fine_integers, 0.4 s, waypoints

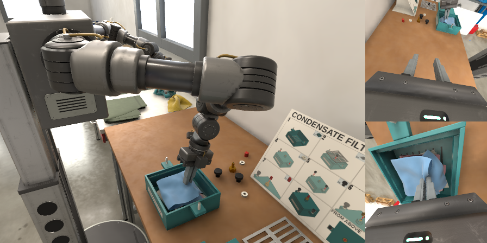R 344 -269 889, -31 -3 -95, 95 9 -31, 4. L 487 240 1015, -2 -85 -53, -100 1 1, 40. Base. Camera 81 -813 1454, 36 80 -48, 91 -41 0
34399,-26871,88913,-19554,-21591,3455,434,48682,23961,101514,15960,-16105,8751,4004,0,0,0

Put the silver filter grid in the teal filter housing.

34417,-26880,88926,-19561,-21600,3444,3634,48690,23949,101516,15960,-16103,8750,4004,-6,1,-5
